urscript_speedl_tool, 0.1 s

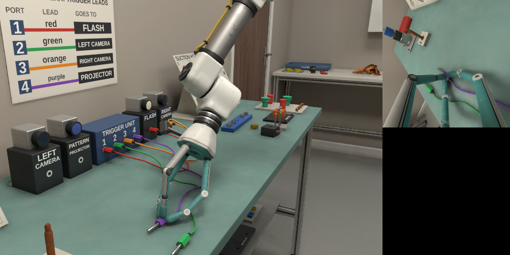R -51 356 602, -40 72 -57, 41 70 59, 4, tips 0 -5 195, 10 1 197, -10 1 197. Base. Camera 371, 0 28 96, 100 0 0

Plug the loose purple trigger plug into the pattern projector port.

speedl(in_tool([-0.003, -0.059, -0.069, 0.03, 0.13, 0.12]), a=5)
rq_move(228)
set_thumb([0.000, 0.033, -0.011])
set_index([-0.039, -0.031, -0.029])
set_middle([0.047, -0.030, -0.028])
set_base([0.000, 0.000, 0.00])
